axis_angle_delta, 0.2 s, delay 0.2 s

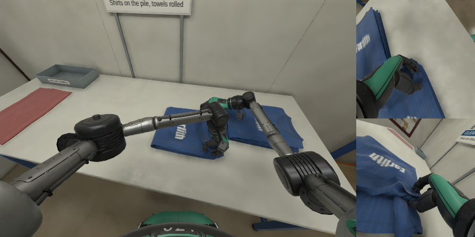R 608 -156 841, 14 35 -93, 35 86 38, 32, tips 15 24 125, 24 70 125, 6 70 125, -10 40 66, -22 39 60. L 386 -137 838, 2 42 -91, 3 91 42, 32, tips 15 -24 124, 24 -70 125, 6 -71 125, -10 -40 66, -21 -39 60. Base. Head 0 43. Camera 116 0 1344, 67 0 -74, 0 -100 0

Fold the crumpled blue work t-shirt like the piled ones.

right position: -0.1 -0.2 1.9; rotation: -0.84 0.39 -0.37 3.6; gripper: 5.0; thumb: 0.0 -1.0 0.0; index: 0.0 1.0 0.0; middle: 0.0 1.1 0.0; ring: 0.0 0.0 0.0; little: 0.0 0.0 0.0
left position: -0.1 0.0 2.0; rotation: -1.00 0.00 0.00 4.4; gripper: 5.1; thumb: 0.0 1.1 0.0; index: 0.0 -0.9 0.0; middle: 0.0 -0.9 0.0; ring: 0.0 0.0 0.0; little: 0.0 0.0 0.0
base: 0.0 0.0 0.0
head: -0.1 -0.1
